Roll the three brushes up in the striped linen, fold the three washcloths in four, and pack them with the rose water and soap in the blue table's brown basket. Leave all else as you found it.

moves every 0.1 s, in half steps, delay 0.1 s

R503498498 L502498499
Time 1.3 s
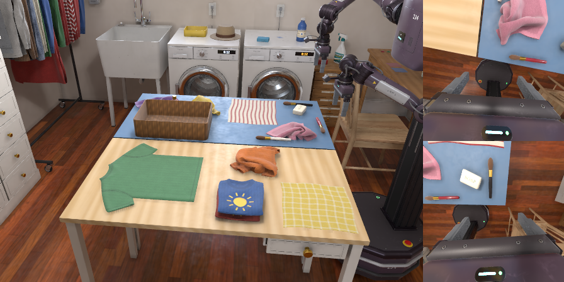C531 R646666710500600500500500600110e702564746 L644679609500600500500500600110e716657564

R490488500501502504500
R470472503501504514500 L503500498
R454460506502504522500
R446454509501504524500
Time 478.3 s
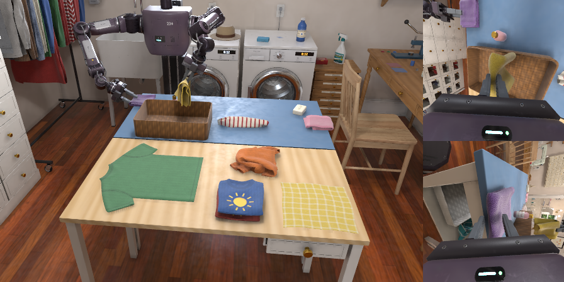C531 R390718721588547491547412495040e307635787 L463667661450586506586550491011e504605737

L427532488500500523500
L438536492500498520500
L448538498501498517497
L457540500501500514497
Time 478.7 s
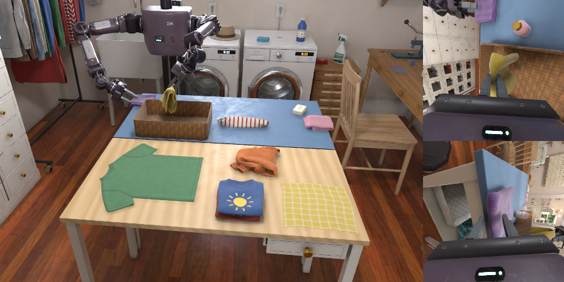C531 R390718721588547491547412495040e307635787 L447675658437577507577563492010e500614733

L465546504501500514497
L471554505501500514497
L479560506500498513497
L483558508500500510497
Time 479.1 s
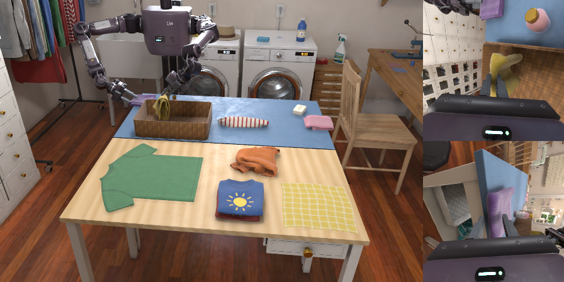C531 R390718721588547491547412495040e307635787 L439684657430571508571570493010e498624731

L493536508501500507497
L496510505500500503497
L501498504498498501497
L502498506500500500497
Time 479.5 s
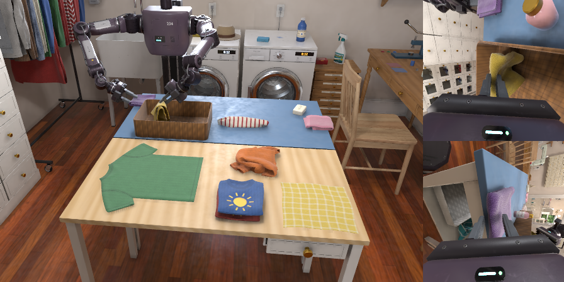C531 R390718721588547491547412495040e307635787 L436694658426567508566575493010e498630731

L502498506500500500497
L501498504500500500497
L502498506500500500497
L502498506498500501497
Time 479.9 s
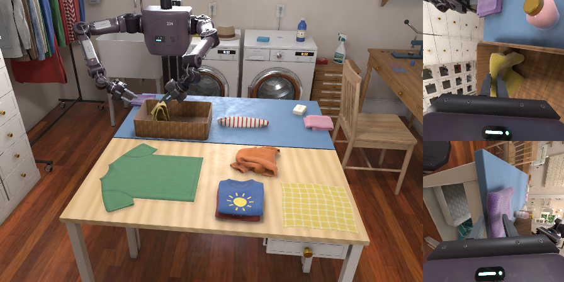C531 R390718721588547491547412495040e307635787 L436694658426567508567574493010e498630731

L501498504498500501497
L502498503500500500497
L501498504500500500497
L502498506501500502497
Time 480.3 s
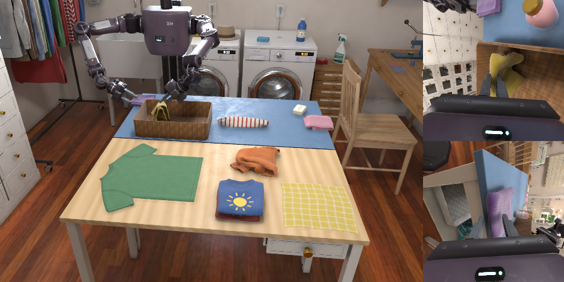C531 R390718721588547491547412495040e307635787 L436694658426567508567574493010e498630731

L502498506501500502497
L502498506500500500497
L501498504500500500497
hold
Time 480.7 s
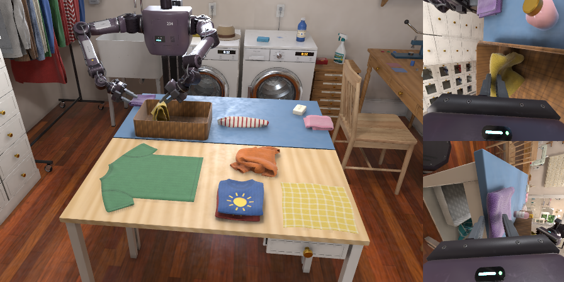C531 R390718721588547491547412495040e307635787 L436694658426567508566574493010e498630731

hold
hold
L512502506
L521506504
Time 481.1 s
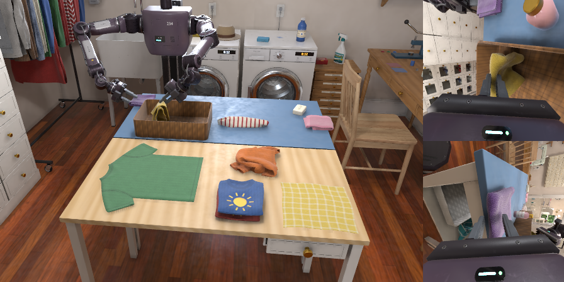C531 R390718721588547491546412495040e307635787 L436693658426567508566574493010e498630731

L524510504
L524510504
L525512503
L527512502
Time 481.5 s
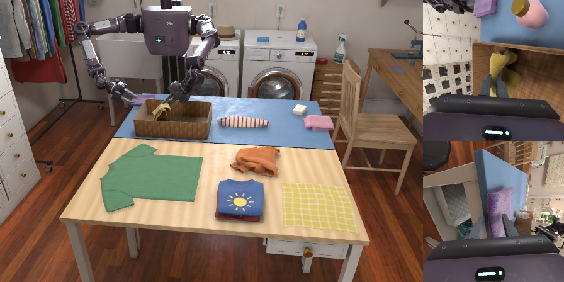C531 R390718721588547491547412495040e307635787 L440696658426567508566574493010e499631731

L528514504499500498500
L528516504
L528518504499500498500
L530518502500500497500
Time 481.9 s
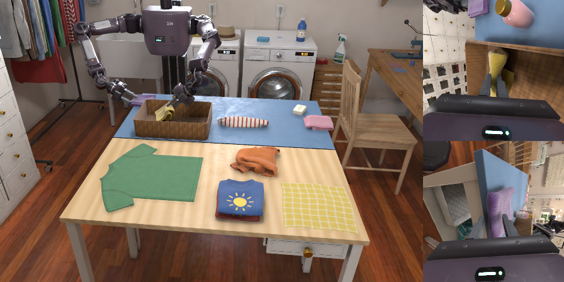C531 R390718721588547491547412495040e307635787 L446699657427567508567574493010e500632732

L530518502499500496500
L527520502498500494500
L530520502499500493500
L530518502500500490500
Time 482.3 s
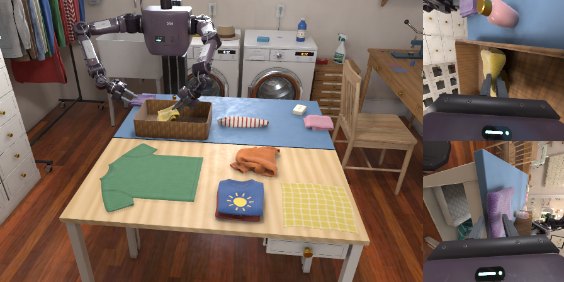C531 R390718721588547491547412495040e307635787 L451703657428569508569572492010e500633732

L530516502499500486500
L530514502497500482500
L528512504497500480497
L530512502498498474497e479494499
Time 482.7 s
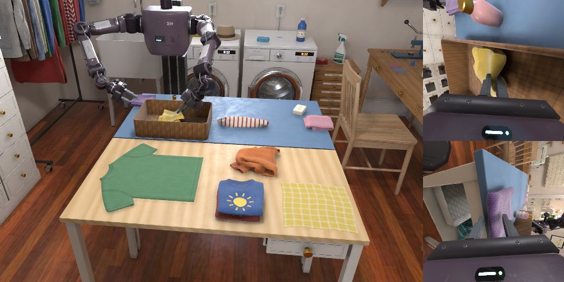C531 R390718721588547491547412495040e307635787 L458708656436577507576564491010e499633731

L528510501496500472497e470496498
L527510502498500474497e473496498
L516504505498500484497
L508500507499500496497
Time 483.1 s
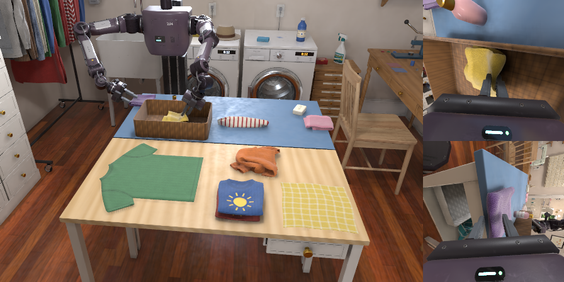C531 R390718721588547491547412495040e307635787 L464711655452587505587549490010e496631731

L505500506500500500497
L502500506502500499497
hold
hold
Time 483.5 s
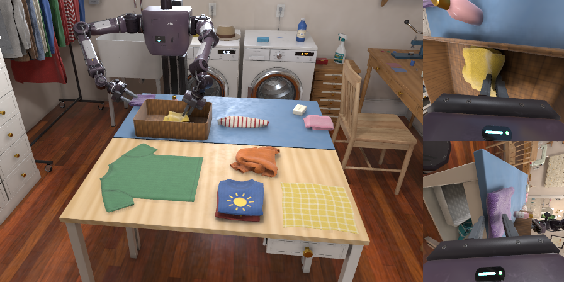C531 R390718721588547491547412495040e307635787 L465711655454588505588547490010e496630731

hold
hold
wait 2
L502500509
hold
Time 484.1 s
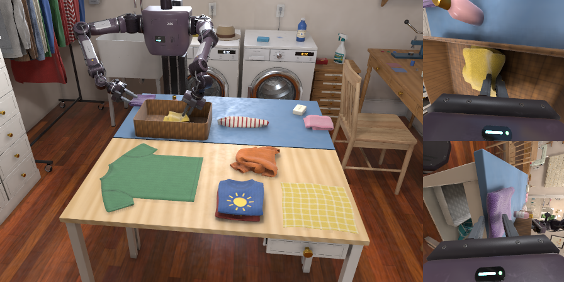C531 R390718721588547491547412495040e307635787 L465711655454589506588546490010e496630731

L503498508498500501497
hold
hold
hold
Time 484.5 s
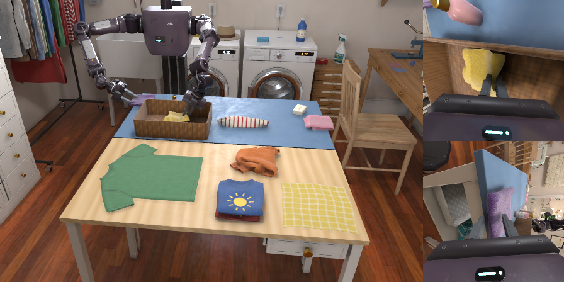C531 R390718721588547491547412495040e307635787 L465711656454588505588547490010e498630731

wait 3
L508502504499498486500
L517504502498498471500
L521504501496500465500
L527504502497500464500
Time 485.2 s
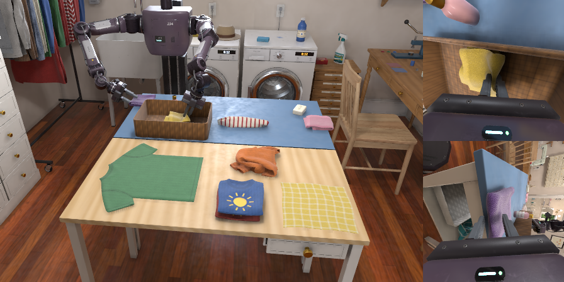C531 R390718721588547491547412495040e307635787 L466712655460592504591540490010e495628731

L531506504497498464497
L532504503496498468500
L536504500496500475500
L537504502498500481500
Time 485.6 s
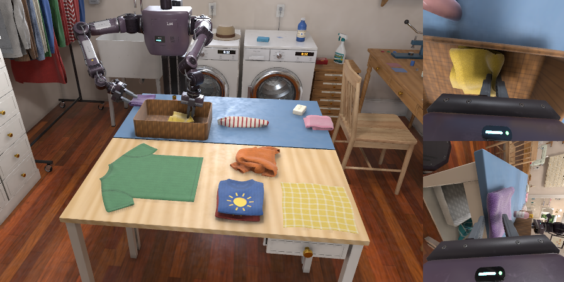C531 R390718721588547491546412495040e307635787 L473713654488599501599512490009e489626731

L537504502499500486500
L537502502500500490500
L535504503
L534504504499500496500e494522499
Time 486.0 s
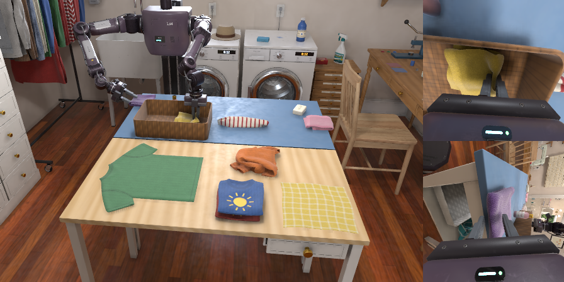C531 R390718721588547491546412495040e307635787 L479714653498600500599502490009e486627731

L534502504e489530499
L526502505e487532503
L518502507e491522502
L509504508499500498497
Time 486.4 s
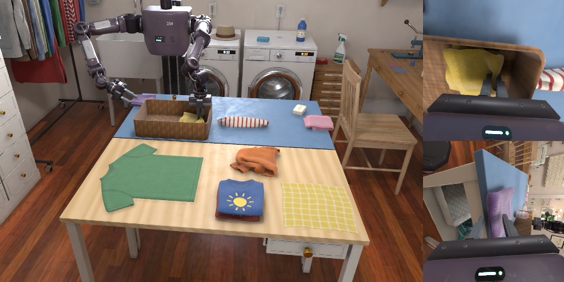C531 R390718721588547491547412495040e307635787 L486714653500600500599500490009e486631731

hold
hold
hold
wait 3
L502498506
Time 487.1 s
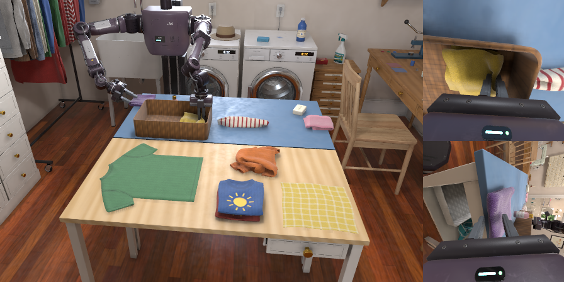C531 R390718721588547491546412495040e307635787 L487714653500600499599500490009e486632731

hold
hold
hold
L502498506
hold
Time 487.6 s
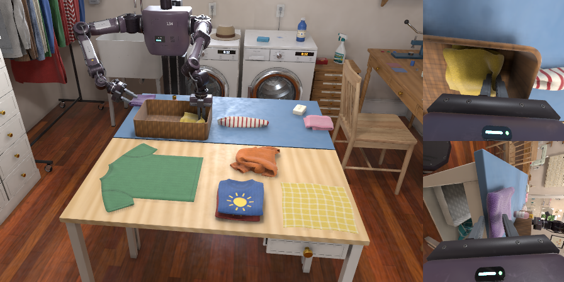C531 R390718721588547491546412495040e307635787 L487714652500600500599499490009e485632731

hold
hold
L503500508
R501498502498500501495 L503500508500500500508
hold
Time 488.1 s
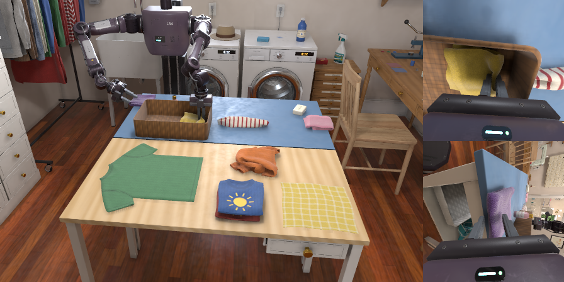C531 R390718721588547491546412495040e307635787 L487714652501600500599499490009e485632731

R502498503500500500500
hold
hold
R501498502500500500495
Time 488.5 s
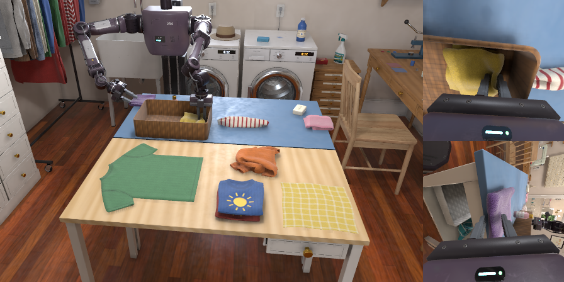C531 R390718721588547491547412495035e307635787 L487714652500600500599500490017e485632731

hold
R501500502500500500495
hold
R503498500500500500495
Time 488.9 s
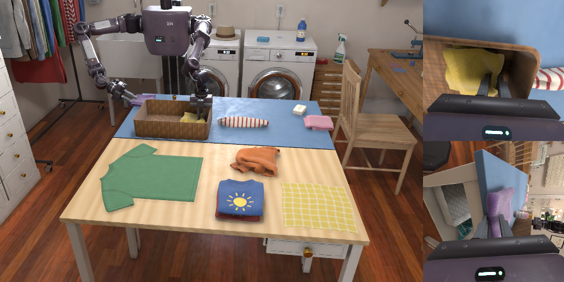C531 R390718721588547491547412495025e307635787 L487714652501600500599499490017e485632731

hold
R501498502500500500495
hold
R501500502498500501495
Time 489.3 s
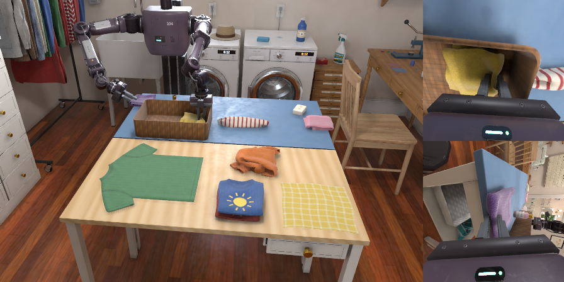C531 R390718721588547491546412495015e307635787 L487714652501600500599499490017e485632731

hold
R500498503500500500497
hold
R501500502500500500497
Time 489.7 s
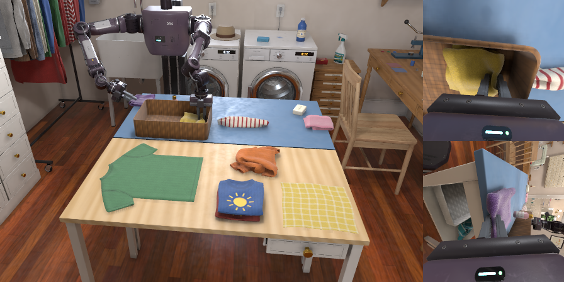C531 R390718721588547490547412496010e307635787 L487714652501600500599499490017e485632731

hold
hold
L501500507500500500509
L503504508e503500500
L505504509498500501518
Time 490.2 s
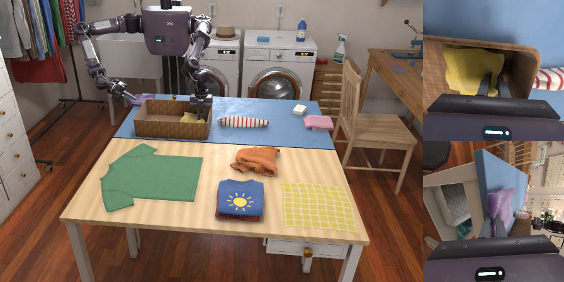C531 R390718721588547491546411495009e307635787 L487714653501600500599499490017e485632731

L506500508
L505500506
Le483522501
Le486518501
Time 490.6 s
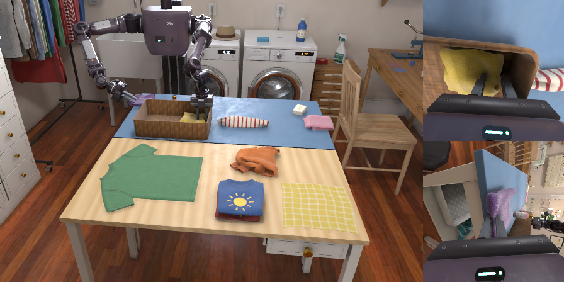C531 R390718721588547490546411495009e307635787 L488714653500600499599500490035e487630730

Le501498502
L502498506500500500500
Le490512500
hold
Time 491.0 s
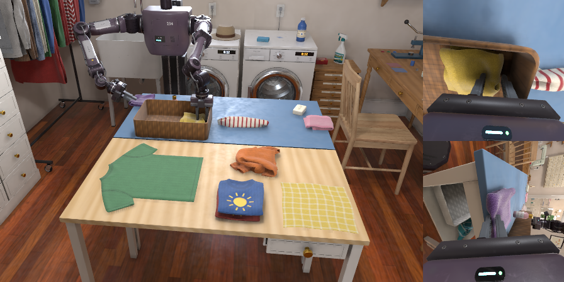C531 R390718721588547491546411495009e307635787 L488714653500600500599500490035e487631730

Le500500500
Le497504500
hold
Le498502501
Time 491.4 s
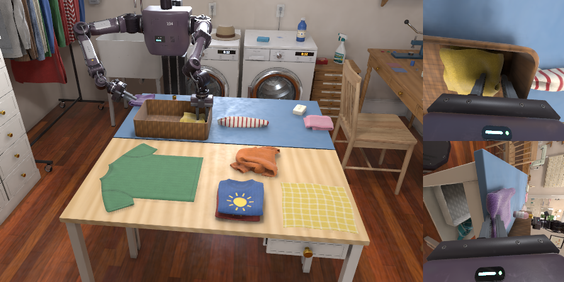C531 R390718721588547491546411495009e307635787 L488714653500600500599500490035e486632731

hold
Le486518501
Le496506501
hold
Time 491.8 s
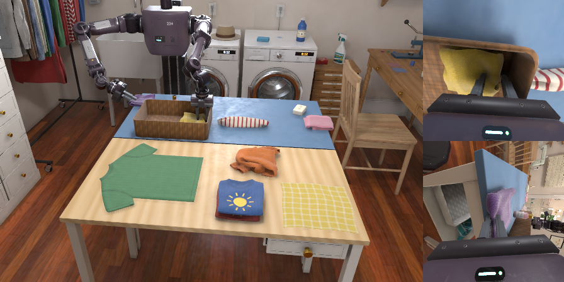C531 R390718721588547490546411495009e307635787 L488714653500600500599500490035e486632731

Le490514500
Le494508499
hold
Le490514500
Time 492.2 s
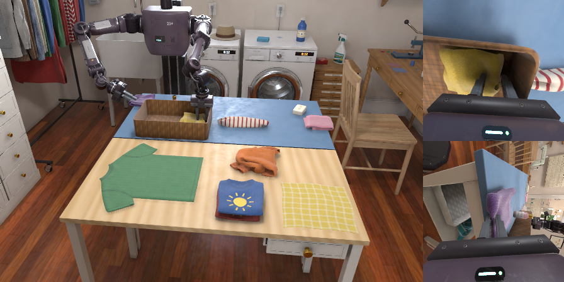C531 R390718721588547491546411495009e307635787 L488714653500600500599500490035e486632731

Le493510501
hold
Le493510501
Le496506501
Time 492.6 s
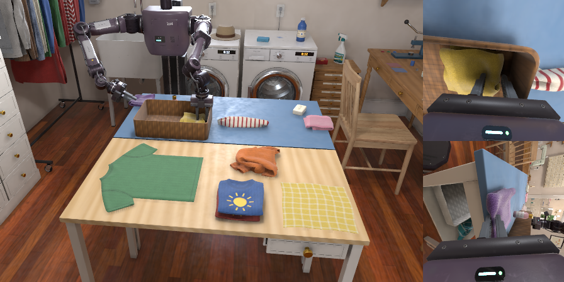C531 R390718721588546491546411495009e307635787 L488714653500600500599500490035e486632731

Le507492502
L502500506500500500503e493510501
L503500508e486520501
L503500508e496508501
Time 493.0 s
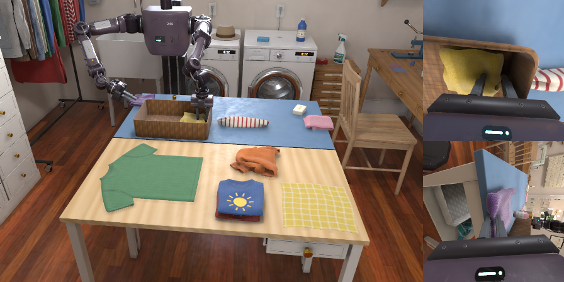C531 R390718721588547491546411495009e307635787 L488714653500600500599500490035e486632731

Le504496499
L505500506
L505496506
L503492508
